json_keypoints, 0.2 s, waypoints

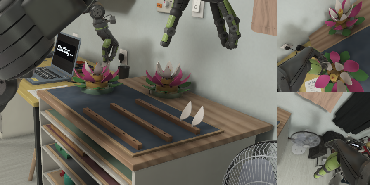R 421 -379 387, 0 -1 -100, 100 0 0, 96, tips 15 -12 123, 21 106 124, 4 106 125, -13 107 122, -28 104 102. L 340 593 138, -24 -16 -96, -82 -50 29, 0, tips 15 -40 124, 24 -52 125, 7 -52 125, -10 -43 56, -22 -42 51. Base. Camera 199 -1031 493, 17 94 -29, 99 -17 4
{"right": {"points": [421.1, -377.7, 506.6, 363.4, -378.6, 386.5, 479.4, -378.6, 386.8], "thumb": [15.0, -12.0, 123.1], "index": [21.1, 105.7, 124.2], "middle": [4.0, 106.3, 125.3], "ring": [-12.5, 106.7, 121.6], "little": [-28.2, 104.4, 102.2]}, "left": {"points": [369.3, 612.8, 252.5, 331.8, 588.2, 140.8, 348.1, 598.2, 134.9], "thumb": [15.1, -40.1, 123.6], "index": [24.0, -52.4, 124.8], "middle": [6.9, -51.6, 124.8], "ring": [-9.9, -42.9, 55.8], "little": [-21.7, -41.5, 50.8]}, "base": [0.0, 0.0, 0.000]}

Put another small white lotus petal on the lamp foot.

{"right": {"points": [421.3, -377.8, 506.6, 363.7, -378.5, 386.4, 479.7, -378.5, 386.8]}, "left": {"points": [369.1, 615.0, 250.0, 331.0, 588.9, 138.8, 347.4, 598.5, 132.7], "thumb": [15.9, -48.9, 120.7], "index": [22.5, -48.8, 123.6], "middle": [6.2, -46.7, 122.2], "ring": [-10.2, -42.4, 55.9], "little": [-21.0, -40.7, 51.6]}, "base": [0.0, -0.2, 0.000]}
